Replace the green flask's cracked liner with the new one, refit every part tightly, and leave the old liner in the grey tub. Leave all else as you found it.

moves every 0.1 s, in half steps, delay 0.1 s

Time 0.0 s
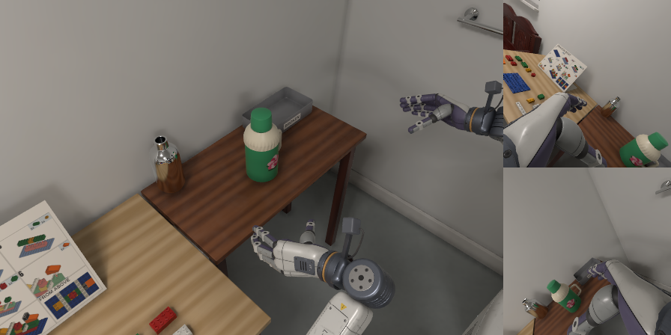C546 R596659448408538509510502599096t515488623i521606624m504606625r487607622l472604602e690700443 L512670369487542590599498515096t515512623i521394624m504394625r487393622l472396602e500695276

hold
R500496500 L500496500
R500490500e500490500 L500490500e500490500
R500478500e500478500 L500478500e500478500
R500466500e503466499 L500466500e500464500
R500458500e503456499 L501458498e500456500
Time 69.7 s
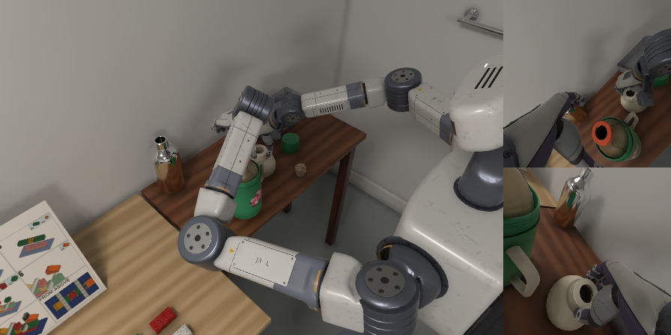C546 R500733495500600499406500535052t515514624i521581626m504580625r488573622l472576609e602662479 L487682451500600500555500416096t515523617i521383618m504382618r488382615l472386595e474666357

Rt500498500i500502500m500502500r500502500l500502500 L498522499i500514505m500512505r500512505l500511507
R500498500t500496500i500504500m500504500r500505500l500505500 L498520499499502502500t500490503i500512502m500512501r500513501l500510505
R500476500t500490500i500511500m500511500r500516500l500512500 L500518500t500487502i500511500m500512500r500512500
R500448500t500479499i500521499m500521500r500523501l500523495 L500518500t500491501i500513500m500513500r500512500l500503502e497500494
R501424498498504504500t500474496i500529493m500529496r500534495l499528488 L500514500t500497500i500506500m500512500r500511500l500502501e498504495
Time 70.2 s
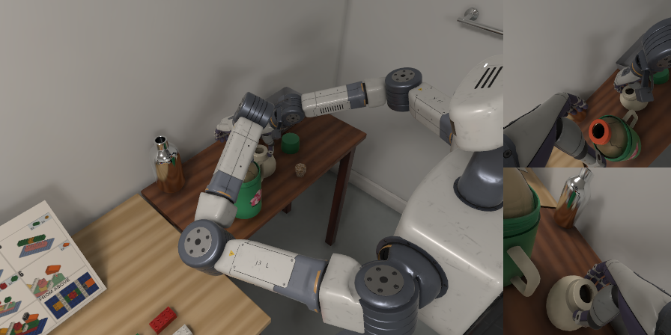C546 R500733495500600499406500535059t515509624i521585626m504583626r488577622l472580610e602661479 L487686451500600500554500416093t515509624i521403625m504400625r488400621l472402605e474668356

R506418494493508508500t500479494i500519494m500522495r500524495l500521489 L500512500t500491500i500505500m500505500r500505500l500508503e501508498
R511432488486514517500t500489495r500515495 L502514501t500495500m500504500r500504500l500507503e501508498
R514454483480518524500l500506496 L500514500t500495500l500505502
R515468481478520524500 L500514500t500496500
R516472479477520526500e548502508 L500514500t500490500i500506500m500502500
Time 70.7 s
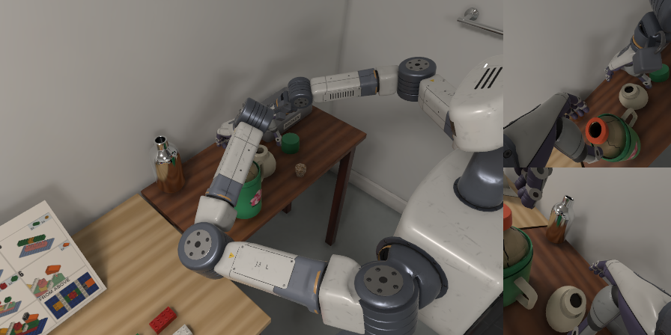C546 R501715492489599491410493544096t515480619i521614620m503614621r488614618l472610598e611655482 L487690451500600500554500416068t515497624i521413625m504413625r488413621l472410609e474669355

R516472479479520527500 L500514500t500497500i500501500m499500500
R517472477479520525500 L500514500i500499500
R515472476478520524500 L500514500m500499500
R515474476477520526500 L500512500
R514474478477520526500 L500512500
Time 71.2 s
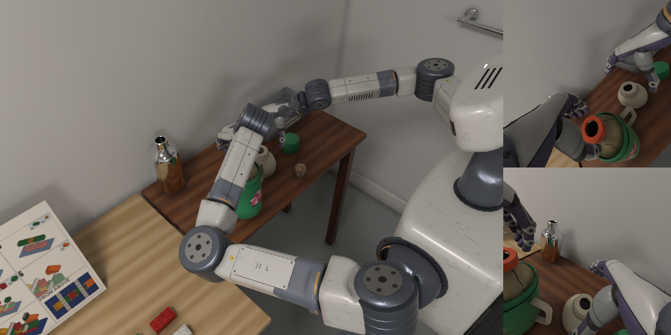C546 R504708486466592478421485559096t515480619i521614620m503614621r488615617l472612597e624658484 L487694451500600500554500416062t515492624i521415625m504414625r488413621l472411609e474671355

R517474477479520527500 L500512500
R517474477479520525500
R515474476477520526500
R513474475477520526500
R515474476479520527500
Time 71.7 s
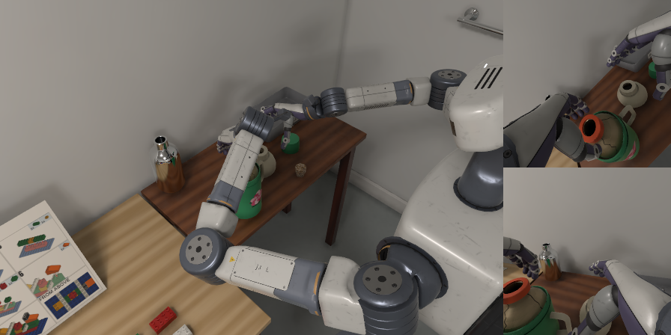C546 R507700480442576470437482576096t515480619i521614620m503615621r488615617l472612597e635666482 L487696451500600500554500416063t515492624i521414625m504414625r488413621l472411609e474673354

R515474476479520527500
R513474475477520526500
R513476475477520526500
R513476475477520526500
R514474474479520527500e510542481
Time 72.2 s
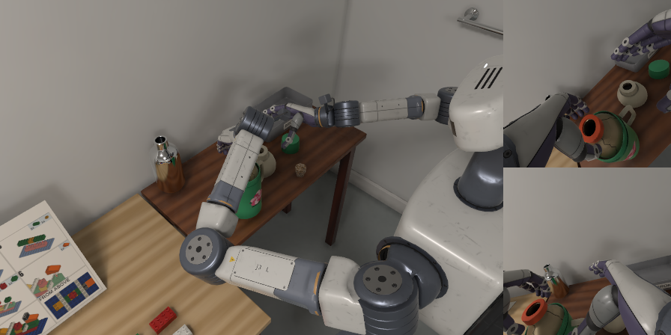C546 R511692474420551470458487590096t515480619i521614620m503615621r488615617l472612597e641678478 L487696451500600500554500416063t515492624i521414625m504414625r488413621l472411609e474673354

R513474473479520525500
R512476474479518525500
R510480478480516524500
R508484481486514517500
R505488487490510510500
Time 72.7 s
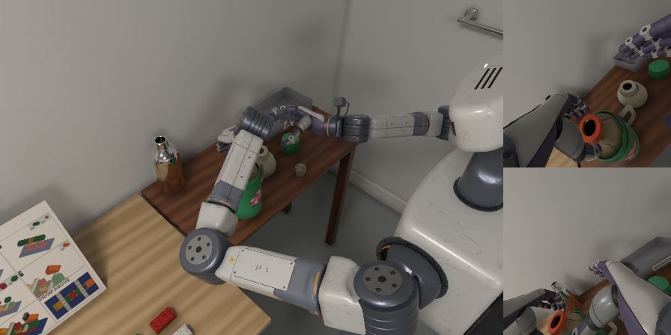C546 R514684467406527477476497597096t515480619i521614620m503615621r488615617l472612597e643690473 L487696451500600500554500416063t515492624i521414625m504414625r488413621l472411609e474673354

R501494494494504506500
hold
hold
hold
Lt500495500i500506500m500505500r500505500l500504500
hold
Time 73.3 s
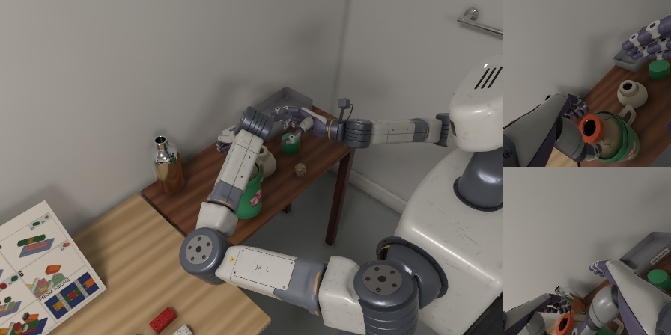C546 R514683466404520481480501598096t515480619i521614620m503615621r488615617l472612597e642693471 L487696451500600500554500416063t515492624i521414625m504414625r488413621l472411609e474673354

Lt500495500i500506500m500505500r500505500l500504500
Lt500496500i500505500m500505500r500505500l500504500
Lt500496500i500505500m500505500r500505500l500504500
Lt500501500i500505500m500505500r500505500l500504500
Li500499500m500505500r500505500l500504500
